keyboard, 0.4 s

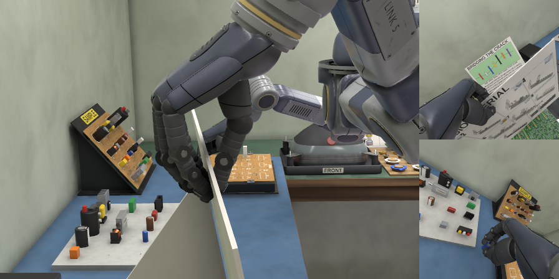R -9 424 1509, -8 100 3, -92 -9 38, 2, tips 14 37 124, 25 54 126, 6 54 125, -11 43 56, -22 42 51. L -5 154 520, 6 99 8, 100 -5 -7, 0, tips 16 -39 123, 21 -52 125, 4 -50 124, -12 -48 122, -28 -50 109. Base. Camera 531, -1 22 97, 100 3 0

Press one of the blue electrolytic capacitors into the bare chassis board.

R> d51 f3 w81 e30 x2 L> middle -1 0 -1
